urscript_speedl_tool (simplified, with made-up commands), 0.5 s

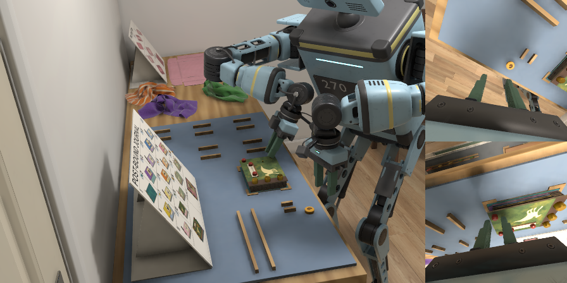R 120 702 1316, -48 88 -7, 14 0 -99, 23. L 229 657 1019, 0 100 -1, -42 1 91, 41. Base. Camera 763, -4 44 90, 100 9 0

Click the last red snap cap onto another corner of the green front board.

right: speedl(in_tool([-0.002, 0.000, -0.008, -0.01, 0.50, 0.00]), a=5)
right: rq_move(203)
left: speedl(in_tool([0.000, 0.000, 0.000, 0.00, 0.00, 0.00]), a=5)
left: rq_move(161)
set_base([0.000, 0.000, 0.000])
